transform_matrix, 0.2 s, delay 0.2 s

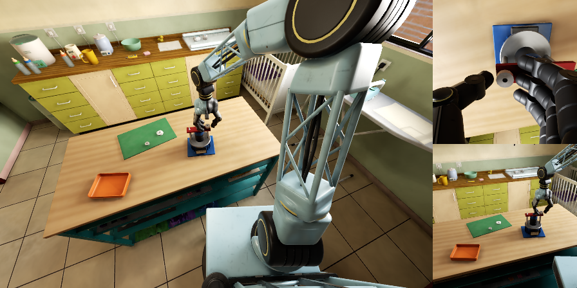R 602 225 194, 0 0 -100, 1 100 0, 34, tips 0 -30 176, 30 27 178, 0 27 178, -30 26 178. Camera 15 200 785, 61 -2 -79, -4 -100 0
matrix: -1.000 0.009 0.002 0.602 0.009 1.000 -0.001 0.225 -0.002 -0.001 -1.000 0.194; gripper: 0.034; thumb: 0.000 -0.030 0.176; index: 0.030 0.027 0.178; middle: 0.000 0.027 0.178; ring: -0.030 0.026 0.178

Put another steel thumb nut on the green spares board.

matrix: -0.770 0.638 0.000 0.602 0.638 0.770 -0.002 0.225 -0.001 -0.001 -1.000 0.194; gripper: 0.029; thumb: 0.000 -0.027 0.176; index: 0.030 0.023 0.178; middle: 0.000 0.024 0.178; ring: -0.030 0.024 0.178
